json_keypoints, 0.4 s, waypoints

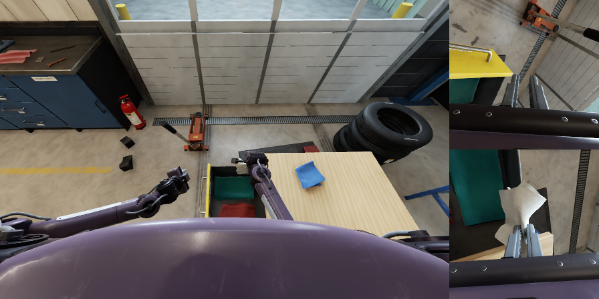R 489 -128 877, 38 0 -92, 92 2 38, 8. L 421 197 914, 67 -6 -74, 70 37 61, 15. Base. Head 0 58. Camera 123 2 1618, 53 0 -85, 0 -100 0
{"right": {"points": [443.8, -128.8, 988.5, 476.6, -128.5, 872.2, 502.3, -128.0, 882.7]}, "left": {"points": [341.3, 203.6, 1002.7, 433.7, 203.3, 924.2, 409.0, 190.3, 903.0]}, "base": [0.0, 0.0, 0.000], "head": [0.001, 1.011]}

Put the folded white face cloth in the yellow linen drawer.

{"right": {"points": [432.6, -124.9, 864.7, 487.6, -128.2, 757.4, 507.3, -121.8, 770.1]}, "left": {"points": [341.1, 203.4, 1002.8, 433.6, 203.2, 924.3, 408.8, 190.2, 903.0]}, "base": [0.0, -0.1, 0.000]}
